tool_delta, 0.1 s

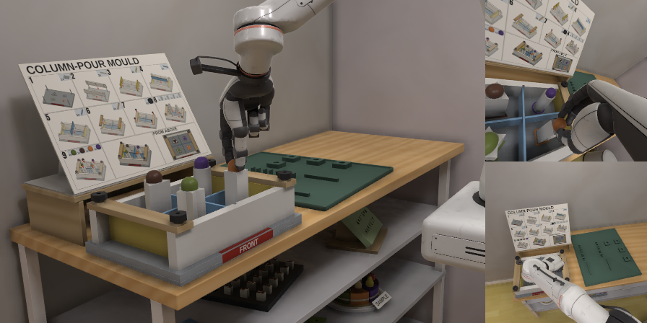R -20 262 1122, 0 100 0, -20 0 98, 17, tips 22 45 176, 34 87 178, 9 81 178, -15 61 79, -31 60 72. Base. Camera 426, -1 23 97, 100 4 0

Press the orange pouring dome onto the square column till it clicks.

R500500499500500500485t504534487i496481494m499483492r500500499l501499500 B500500500
